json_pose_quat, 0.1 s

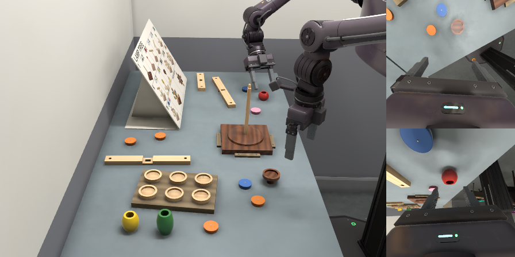R 330 -359 59, -12 67 -73, -98 -18 0, 62. L 394 231 173, 0 0 -100, -71 -71 0, 110. Base. Camera 765 1113 764, -9 -85 -51, -99 10 1
{"right": {"position": [0.330, -0.359, 0.059], "rotation": [0.234, -0.715, 0.596, 0.280], "gripper": 0.062}, "left": {"position": [0.394, 0.231, 0.173], "rotation": [0.001, -0.924, 0.382, 0.001], "gripper": 0.110}, "base": [0.000, 0.000, 0.000]}

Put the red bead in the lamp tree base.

{"right": {"position": [0.330, -0.360, 0.053]}}
